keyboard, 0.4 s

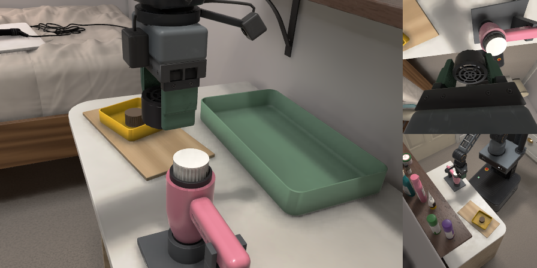R -32 200 426, 0 100 1, 43 1 -90, 58. Camera 403, 2 49 87, 100 -5 0

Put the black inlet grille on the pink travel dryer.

> d26 f11 s39 e6 x10
